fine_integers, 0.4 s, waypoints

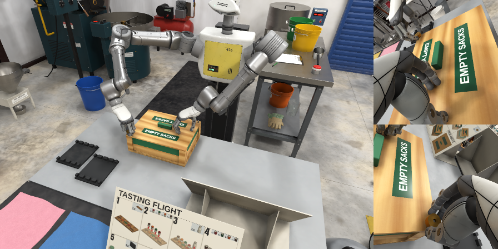R 670 -334 130, -1 0 -100, 52 85 0, 19, tips 16 32 134, 26 67 135, 7 68 135, -11 46 60. L 547 -74 129, 1 -1 -100, -44 90 -1, 49, tips 13 -18 134, 25 -83 135, 7 -83 135, -11 -84 131. Base. Camera 1509 256 918, -76 -25 -60, -33 94 2
66974,-33445,12968,-8488,-30193,55,1918,1557,3234,13402,2560,6735,13484,669,6811,13485,-1065,4606,6041,54728,-7425,12866,-7066,30553,-156,4928,1320,-1770,13385,2527,-8313,13527,674,-8322,13509,-1121,-8446,13111,0,0,0

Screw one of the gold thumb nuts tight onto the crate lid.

67059,-33360,13002,-13342,-28466,43,535,1411,4960,12852,2466,6005,13297,616,5968,13164,-1062,4570,6048,54707,-7417,12541,-7017,30561,-347,4977,1320,-1817,13367,2532,-8319,13525,673,-8339,13525,-1131,-8363,13148,5,-14,-1
